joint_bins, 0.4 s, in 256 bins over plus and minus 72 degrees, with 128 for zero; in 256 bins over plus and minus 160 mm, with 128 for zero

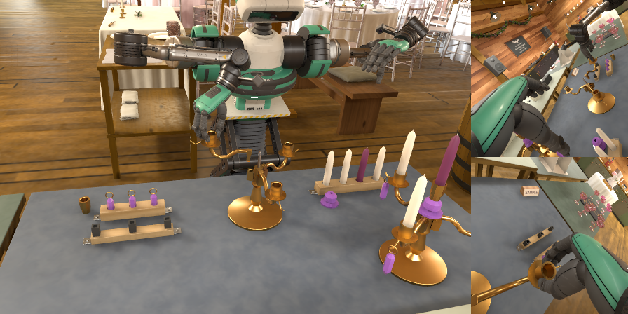R joints 120 56 -100 124 74 -115 126, 445 -247 252, -1 -2 -100, 42 -91 1, 23, tips 15 24 124, 23 61 125, 6 62 125, -10 43 56, -22 41 51. L joints 126 105 -88 124 141 -62 -40, 382 262 392, 25 -44 -87, -43 75 -50, 96, tips 15 12 123, 21 -106 124, 4 -106 125, -13 -107 122, -28 -104 102. Torso joints 206. Base. Camera 1386 -409 716, -85 21 -49, 22 97 4

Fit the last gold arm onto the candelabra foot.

138 124 113 129 136 133 140 21 128 128 128 128 128 128 128 128 128 128 128 128 128 128 128 128 128 128 128 128 128 128 255 128 128 128 128 128 128 128 128 128 128 128 128 128 128 128 128 128 128 128
